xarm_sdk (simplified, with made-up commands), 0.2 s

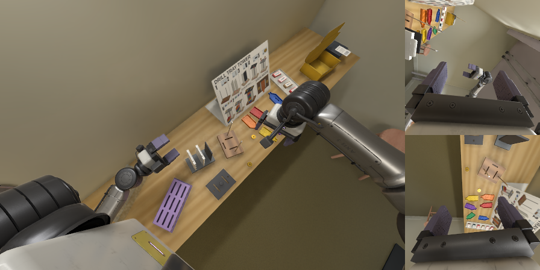R 516 -45 390, 0 0 -100, 0 100 0, 94. L 293 236 317, 96 -26 4, 3 27 96, 94. Base. Camera 208 33 867, 32 22 -92, 56 -83 0
right.set_servo_cartesian([515.7, -44.9, 390.1, -180.0, -0.1, -180.0])
right.set_gripper_position(850)
left.set_servo_cartesian([293.1, 235.7, 317.1, 87.6, 15.7, 74.1])
left.set_gripper_position(850)
base.move(0.0, 0.0, 0.0)

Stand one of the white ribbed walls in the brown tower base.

right.set_servo_cartesian([515.6, -45.1, 390.2, -180.0, 0.0, -180.0])
left.set_servo_cartesian([293.2, 235.4, 317.1, 87.6, 15.7, 74.2])
base.move(10.2, -2.7, 6.6)
